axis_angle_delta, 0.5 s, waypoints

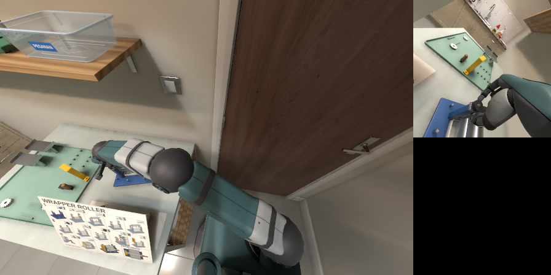R 206 727 160, 9 0 -100, 9 100 1, 16, tips 14 24 124, 19 69 125, 7 43 70. Base. Camera 13 189 803, 59 13 -80, 21 -98 0

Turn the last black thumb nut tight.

position: -0.3 -0.1 -0.1; rotation: 0.11 -0.67 0.74 40.5; gripper: 1.9; thumb: 0.0 -0.2 0.0; index: -0.4 0.1 0.0; middle: -0.1 0.0 0.4
base: 0.0 0.0 0.0
